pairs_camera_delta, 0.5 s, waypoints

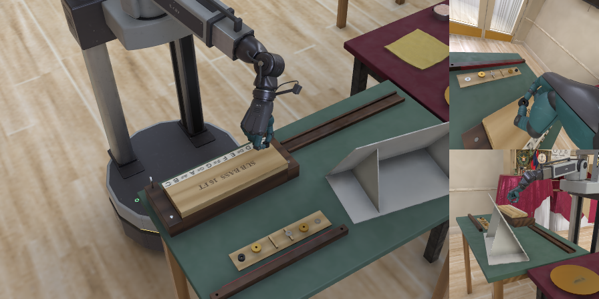R 115 -9 1650, 17 75 64, -50 63 -60, 0, tips 18 33 104, 18 62 104, 7 33 70, -8 28 65, -17 31 57. Base. Camera 1334, -7 -70 -71

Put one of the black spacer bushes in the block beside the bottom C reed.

position x=+3 y=-83 z=+86 rotation rx=+1.5 ry=+16.6 rz=+17.5 grip=+1 thumb thumb_x=+0 thumb_y=+5 thumb_z=-3 index index_x=+1 index_y=-7 index_z=-3 middle middle_x=+0 middle_y=+0 middle_z=+0 ring ring_x=+0 ring_y=+0 ring_z=-1 little little_x=+1 little_y=+0 little_z=+1 | base forward=+0 left=+0 turn_left=+0.0
